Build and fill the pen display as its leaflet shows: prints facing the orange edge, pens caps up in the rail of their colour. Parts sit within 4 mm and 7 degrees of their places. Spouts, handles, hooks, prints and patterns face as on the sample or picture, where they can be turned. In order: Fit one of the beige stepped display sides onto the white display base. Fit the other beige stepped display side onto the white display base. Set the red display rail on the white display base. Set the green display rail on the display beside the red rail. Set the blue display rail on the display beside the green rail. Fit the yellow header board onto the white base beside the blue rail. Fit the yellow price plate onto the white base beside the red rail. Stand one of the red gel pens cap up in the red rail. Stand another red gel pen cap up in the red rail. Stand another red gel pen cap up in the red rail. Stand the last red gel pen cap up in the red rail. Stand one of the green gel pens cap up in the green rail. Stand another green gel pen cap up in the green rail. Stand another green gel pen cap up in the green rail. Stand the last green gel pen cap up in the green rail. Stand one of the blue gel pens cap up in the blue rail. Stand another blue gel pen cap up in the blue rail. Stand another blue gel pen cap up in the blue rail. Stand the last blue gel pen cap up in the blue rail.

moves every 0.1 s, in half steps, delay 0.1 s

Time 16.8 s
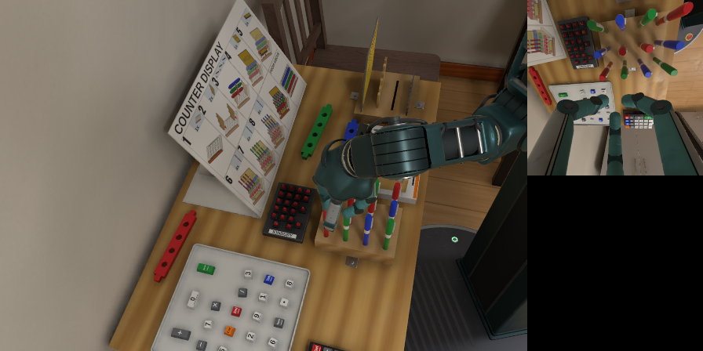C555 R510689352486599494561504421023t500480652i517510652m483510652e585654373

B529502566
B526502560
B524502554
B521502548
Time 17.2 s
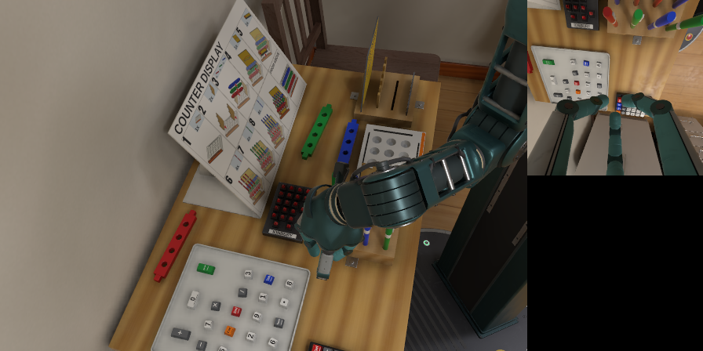C555 R505689332487599492575504434023t500480652i517510652m483510652e574654367

B517501539
R500500502 B513501530
B510501523
B506501515
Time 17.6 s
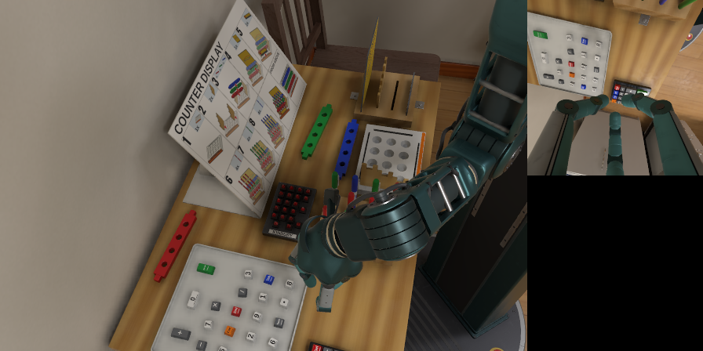C555 R503689321488599490582504443023t500480652i517510652m483510652e568654362

R500498502
hold
hold
hold
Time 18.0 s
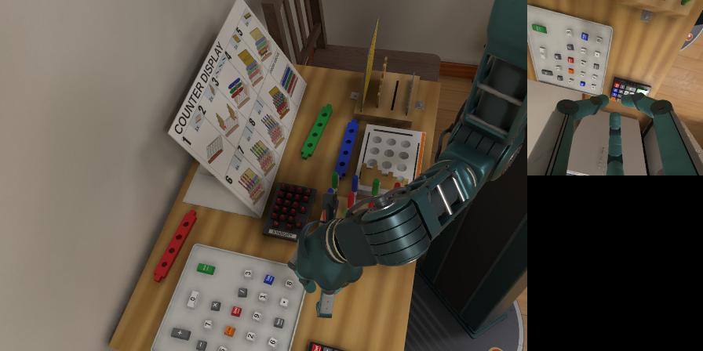C555 R503689319488599490583504444023t500480652i517510652m483510652e566654361

hold
R498500502 B500500500
R496498516504506502500
R496494536506514503500
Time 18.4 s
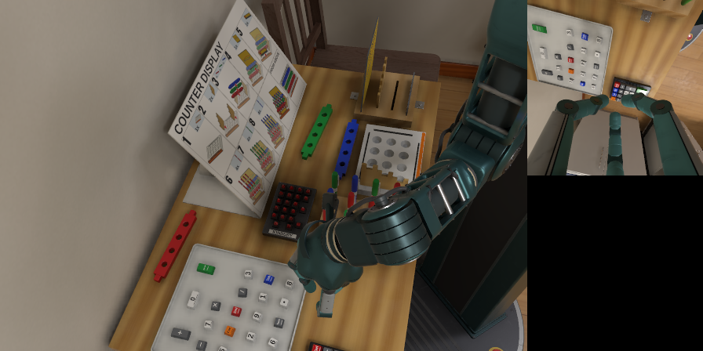C555 R503689320488599490583504444023t500480652i517510652m483510652e567654361

R491488561512524505500
R487484585515532508500
R485482601519540510500
R485482607519542510500
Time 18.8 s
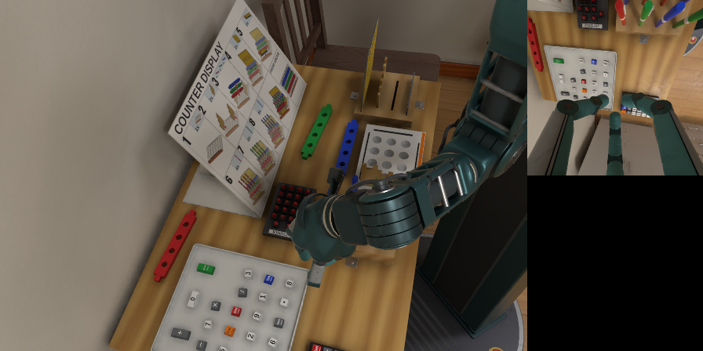C555 R501686334483599501570513430023t500480652i517510652m483510652e568654362

R491482608519544510500
R499480608519546508500
R509478608519548508500
R517476608517550510500
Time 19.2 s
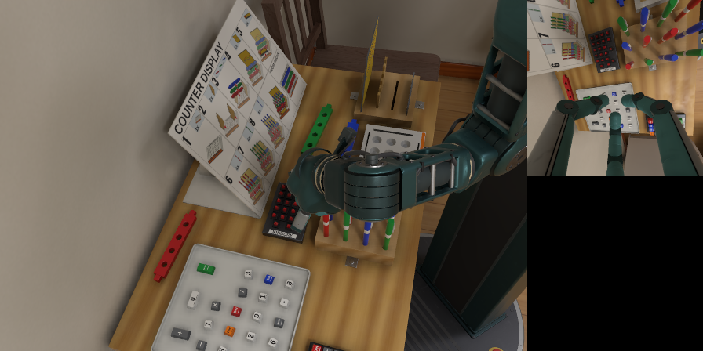C555 R500681360481596522540528413023t500480652i517510652m483510652e572654363

R525478607515552510500
R529478606513554509500
R535478604509554509500
R539478603507556511500
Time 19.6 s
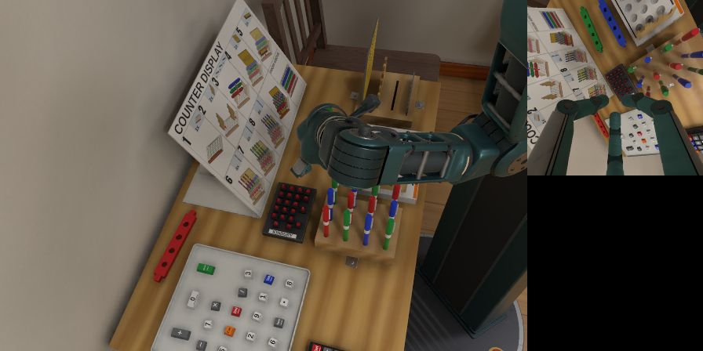C555 R505677379485593535508536407023t500480652i517510652m483510652e574654362

R546478599507556513500
R550480598504556515500
R554480598504554515500
R556482598504552515500
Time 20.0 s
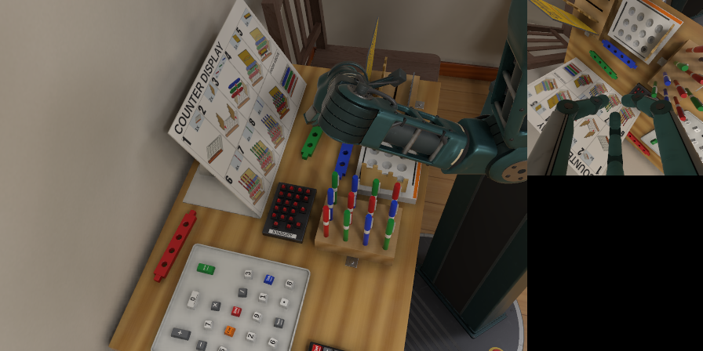C555 R516673400491591541469537412023t500480652i517510652m483510652e576653359

R558484595505550513500
R563486593505550511500
R565490589505550509500
R569496590505550511500
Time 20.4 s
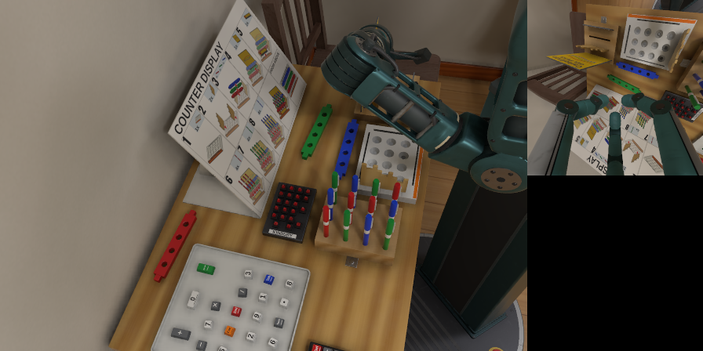C555 R530670421501589546434535433023t500480652i517510652m483510652e570654355

R571506588501550512500
R571516586499550514500
R562528579494550517500
R549538572491548523500
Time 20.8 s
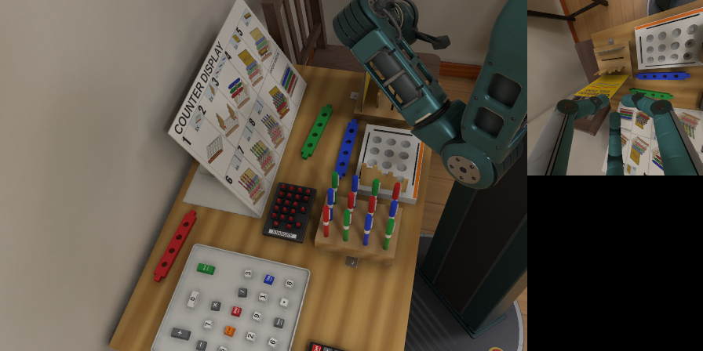C555 R545673438507590543412525460023t500480652i517510652m483510652e563654360

R534546562489544527500
R520548554487540531500
R507546545486536533500
R498542538486532535500
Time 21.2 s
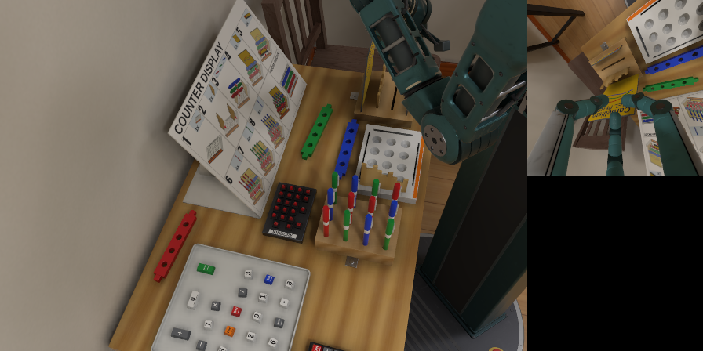C555 R550683449498594533401503487023t500480652i517510652m483510652e558653372

R490540533486530535500
R487536531484530535500
R483534526484528533500
R484530522487526529500
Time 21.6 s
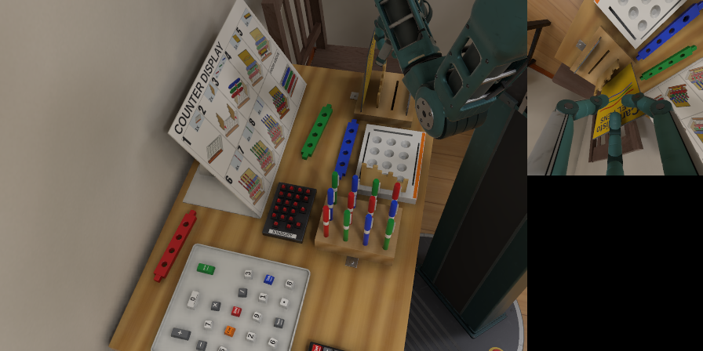C555 R547690455483595526402481506023t500480652i517510652m483510652e558651379

R486524517490522523500
R491516511492514515500
R493506505497508508500
hold
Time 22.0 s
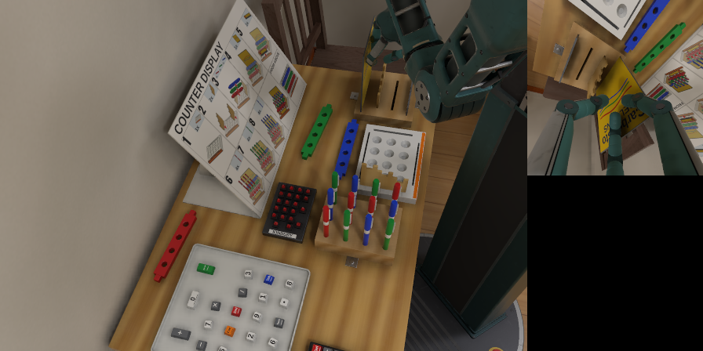C555 R545694458472593523408467521023t500480652i517510652m483510652e558650385

hold
hold
R500510500496498500500
R500522500490498499500
R500534502482500496500
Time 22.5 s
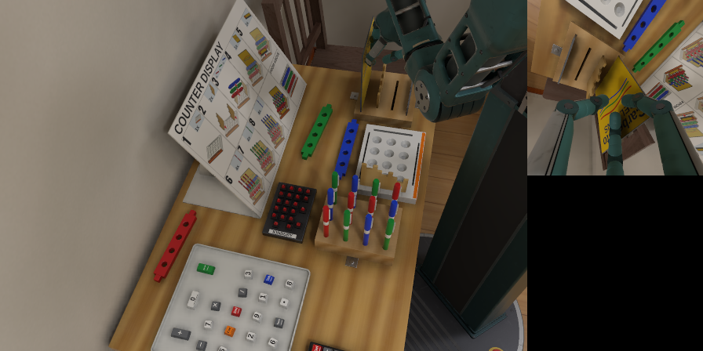C555 R544695458472593522408467522023t500480652i517510652m483510652e558649386

R500540502479500494500
R500538502482500496500
R500528502486500497500
R500514500
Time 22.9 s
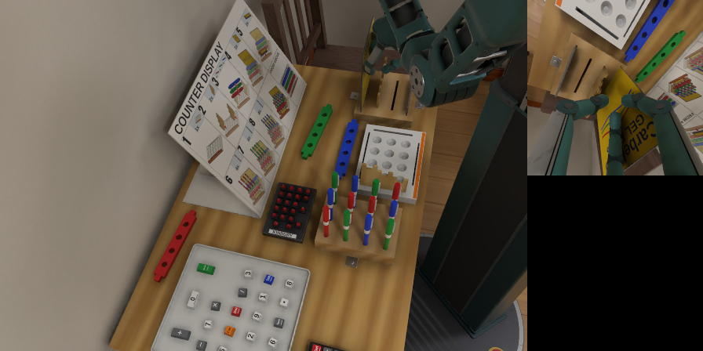C555 R544703458475596509407473526023t500480652i517510652m483510652e556646394

hold
hold
hold
R508514501500502500500
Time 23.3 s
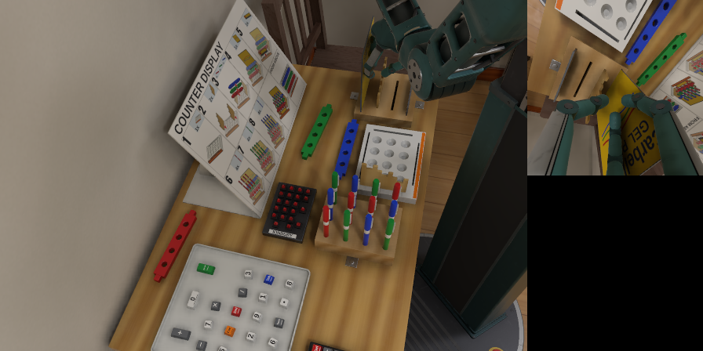C555 R544704458475597507407474526023t500480652i517510652m483510652e556646394

R516528504
R516538504500504500500
R510536503
R504522500
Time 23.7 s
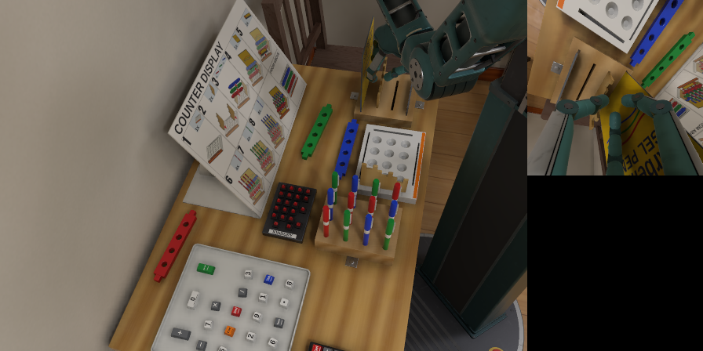C555 R547709459475597507407474528023t500480652i517510652m483510652e557646394

hold
R500500500
hold
R500502500
R501510508
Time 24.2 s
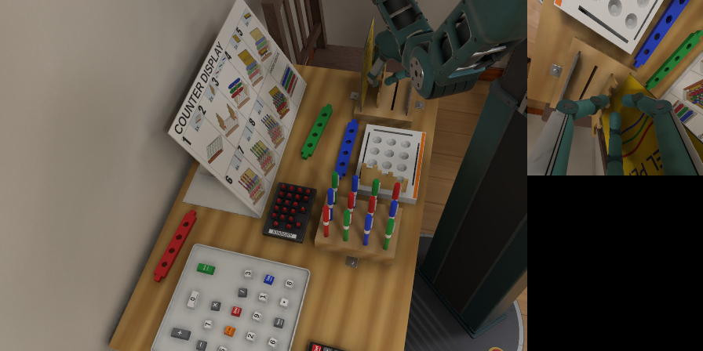C555 R547712459476597508408474528023t500480652i517510652m483510652e557646395

R504518515
R506524521
R506528523
R506528521
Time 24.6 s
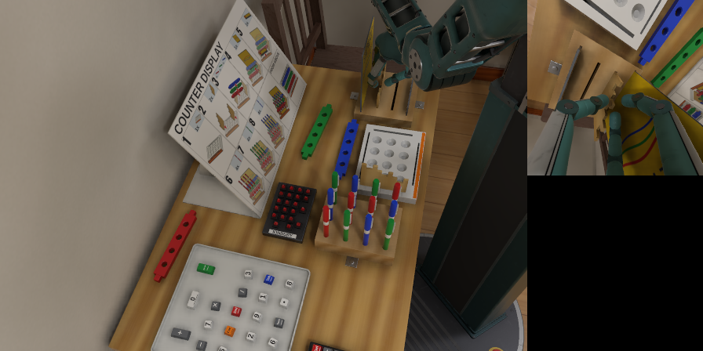C555 R548716462476597507408474528023t500480652i517510652m483510652e557644398

R506524519
R505514511
hold
R500500500
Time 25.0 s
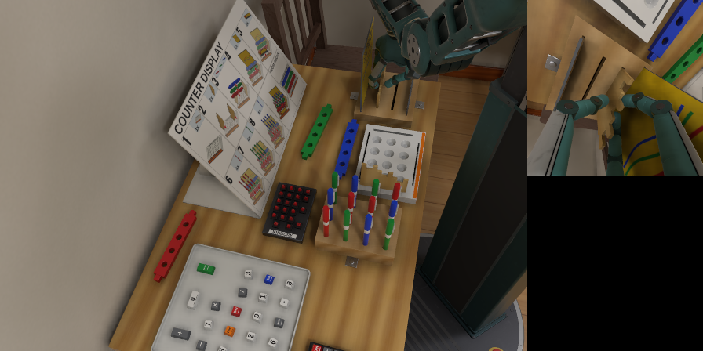C555 R549720465475597508408474528023t500480652i517510652m483510652e557641403

hold
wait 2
Rt500505500i497498500m504498500
R498500500
Rt500505500i497498500m504497500
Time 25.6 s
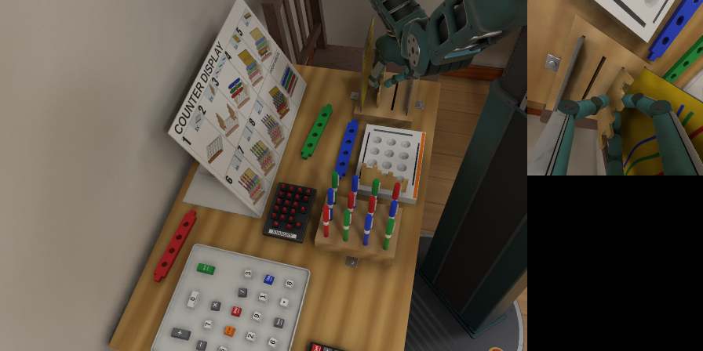C555 R549720465476597508408474528019t500483652i516509652m484509653e557641403

Rt500505500i496498500m504497500
Rt500505500m504497500
Rt500500499i496498500m505497500
Rt500499499i496498500m505497499
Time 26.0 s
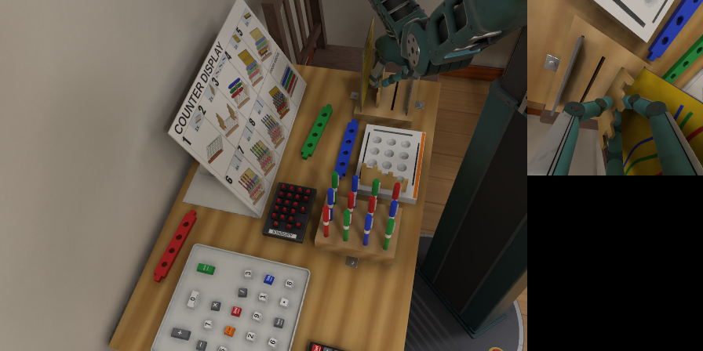C555 R549720465476597508408474528011t500487653i513507652m488507653e557641403

Ri496497500m506497499
R500490500i496497500m506497499
R500478498i495497500
R500464498i495497500
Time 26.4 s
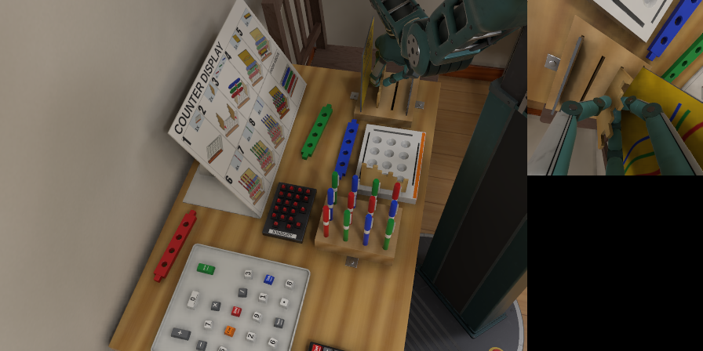C555 R549719465476597508408474528006t500485653i509505653m493504653e557641403

R500456498t500504498i496497497m505497496
R500460500t500510496i489494492m512493492
R500472500t500515493i483490487m519489487
R500486500t500515492i482490487m519489486
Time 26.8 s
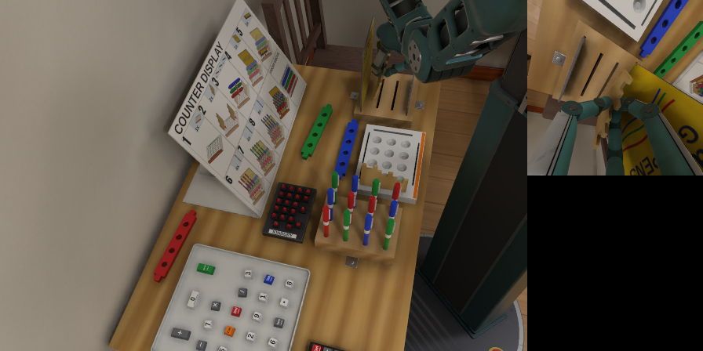C555 R549711465476597508408474528002t500486652i506504652m494503652e557643401

R500494500m519489486
hold
Rt500514493m519489487
R500500500500498500500t500516491i479488484m522487483
R504500496500492498500t500521488i474485479m527484478
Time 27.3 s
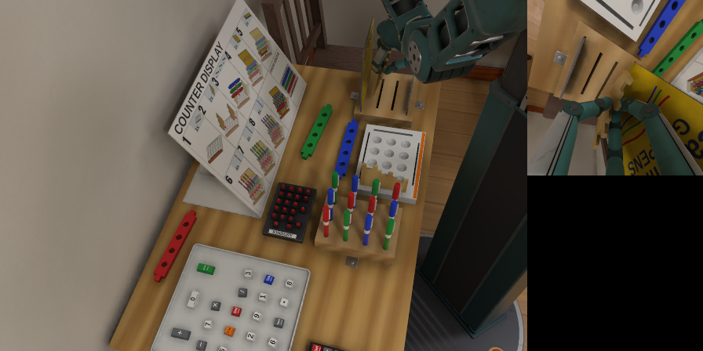C555 R549710465476597508408474528001t500487652i506504652m495503652e557643400

R509500491500486498500t500521487i474485478m528484477
R514500481502474496500
R519500474503464494500t500521487i474485478
R521500468505456492500
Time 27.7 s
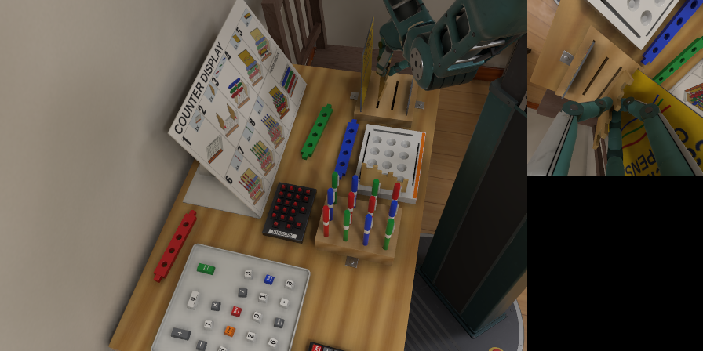C555 R551710462477597505404476515000t500487651i506503651m495503652e558644398

R524500466505454490500
R522500466505452490500
R518500468505452490500
R516500467505452492500
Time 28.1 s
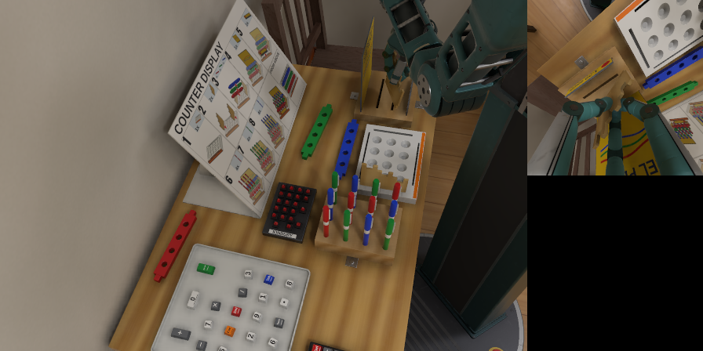C555 R556710454483598501404483477000t500487651i506503651m495503652e560650385

R512500465505452492500
R508500465505452492500
R502500464505452490500
R498500464505450492500
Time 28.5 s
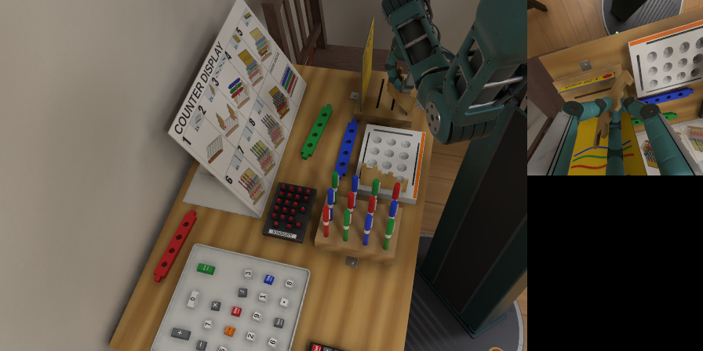C555 R558710448488599499415489449000t500487651i506503651m495503652e561652376

R494500463505452492500
R490500463505452492500
R486500462505452492500
R482500462505452492500
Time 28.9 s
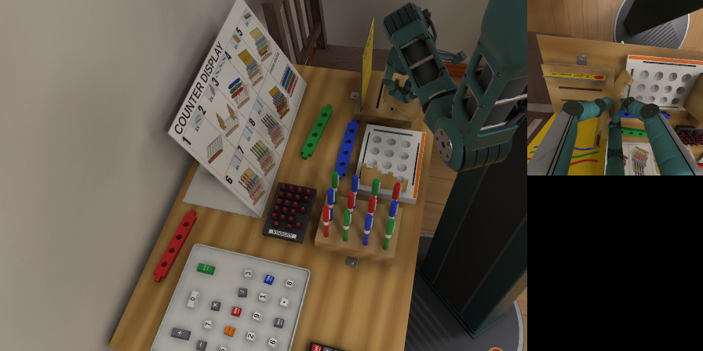C555 R556710440495600499440496420000t500487651i506503651m495503652e563654361

R482500464505454492500
R481502468503460492500
R485506474503468494500
R490516483502478498500
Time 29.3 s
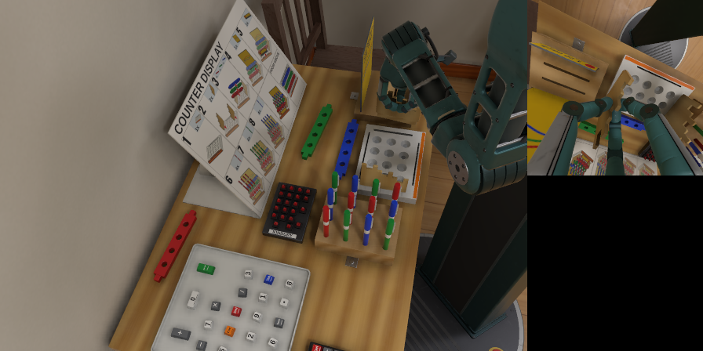C555 R552710434500600501463501407000t500487651i506503651m495503652e565654354

R495524489502488500500
R498518496500494500500
hold
hold
